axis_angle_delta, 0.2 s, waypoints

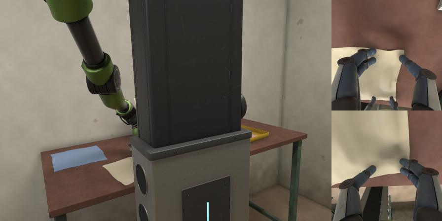R 365 -129 19, 0 3 -100, 6 -100 -3, 52, tips 0 -33 146, 12 36 147, -12 38 147. L 562 -118 19, -1 5 -100, 6 -100 -5, 50, tips 0 37 146, 12 -31 147, -12 -31 146. Base. Camera -563 273 474, 88 -43 -20, -44 -90 -4

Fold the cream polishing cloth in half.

right position: 0.0 0.0 0.4; rotation: 0.40 0.90 -0.15 0.2; gripper: 4.7; thumb: 0.0 0.0 -0.1; index: 0.0 -0.4 0.0; middle: 0.0 -0.8 0.0
left position: 0.0 0.1 0.5; rotation: 0.31 -0.95 0.10 0.4; gripper: 4.7; thumb: 0.0 -0.5 0.0; index: 0.0 0.0 0.0; middle: 0.0 0.0 0.0
base: 0.0 0.0 0.0
